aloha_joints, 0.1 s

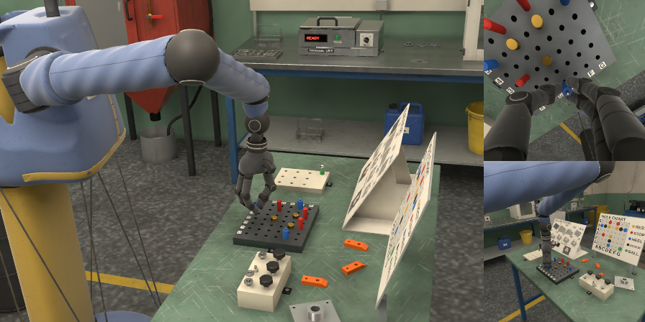R joints 106 27 -122 115 -66 6 -44, 647 -111 74, -6 -5 -100, -78 -63 8, 5, tips 0 -14 176, 15 12 178, -15 13 178. Torso joints 748. Base. Camera 871 -1678 945, -15 90 -42, 99 14 -6
[1.856, 0.467, -2.125, 2.010, -1.144, 0.106, -0.769, 0.03, 0.000, -0.014, 0.176, 0.015, 0.012, 0.178, -0.015, 0.013, 0.178, 0.748, 0.000, 0.000, 0.000]

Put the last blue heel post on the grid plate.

[1.852, 0.468, -2.127, 2.009, -1.143, 0.101, -0.771, 0.00, 0.000, -0.008, 0.173, 0.015, 0.007, 0.176, -0.015, 0.008, 0.176, 0.748, 0.000, 0.000, 0.000]
